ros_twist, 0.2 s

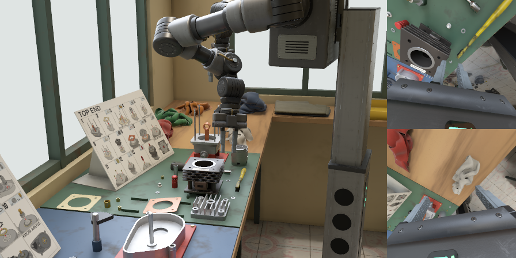R 490 -310 1089, 0 0 -100, -50 -86 0, 110. L 256 194 940, -8 28 -96, -84 -53 -9, 27. Base. Camera -275 1542 1435, 42 -86 -28, -90 -44 -1

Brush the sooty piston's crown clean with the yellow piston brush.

right_twist: {linear: {x: 0.000, y: 0.000, z: 0.000}, angular: {x: 0.00, y: 0.00, z: 0.00}}
right_gripper: {position: 0.110}
left_twist: {linear: {x: -0.063, y: -0.131, z: -0.108}, angular: {x: 0.05, y: 0.24, z: -0.86}}
left_gripper: {position: 0.027}
cmd_vel: {linear: {x: 0.000, y: 0.000}, angular: {z: 0.00}}
